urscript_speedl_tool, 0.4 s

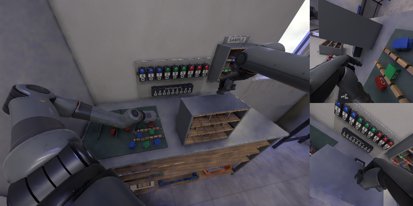R 354 299 444, -1 98 -21, -5 21 98, 0, tips 38 63 102, 25 42 65, 6 40 65, -13 37 59. L -25 542 504, -3 81 59, -97 11 -20, 70, tips 17 13 122, 29 -105 124, 6 -44 76, -13 -41 67. Base. Head 37 38. Camera 643, 0 62 79, 100 0 0

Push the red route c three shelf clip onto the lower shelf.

speedl(in_tool([-0.001, 0.009, 0.034, 0.00, 0.00, 0.00]), a=5) # right
rq_move(255) # right
set_thumb([0.000, 0.000, 0.000]) # right
set_index([0.000, 0.000, 0.000]) # right
set_middle([0.000, 0.000, 0.000]) # right
set_ring([0.000, 0.000, 0.000]) # right
speedl(in_tool([0.011, 0.003, 0.013, 0.00, 0.00, 0.00]), a=5) # left
rq_move(118) # left
set_thumb([0.000, -0.033, 0.006]) # left
set_index([-0.006, 0.041, 0.004]) # left
set_middle([0.000, 0.000, 0.000]) # left
set_ring([0.000, 0.000, 0.000]) # left
set_base([0.000, 0.000, 0.000])
set_head([0.00, 0.00])
